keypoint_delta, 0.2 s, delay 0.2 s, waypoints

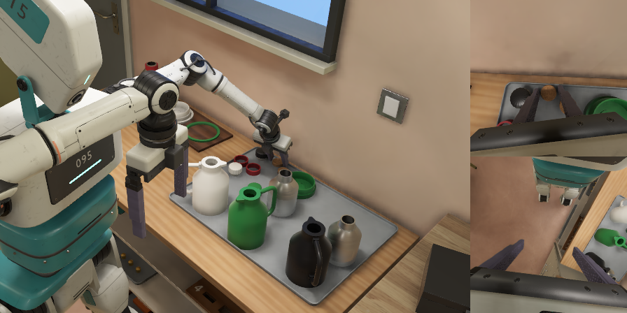R -110 672 758, 0 100 0, 47 0 88, 128. L 214 1082 1517, 26 88 41, 84 0 -55, 49. Base. Camera 1107, 3 58 82, 100 -5 0

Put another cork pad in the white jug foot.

R500500501 L498477502487500507512501490 B500500500
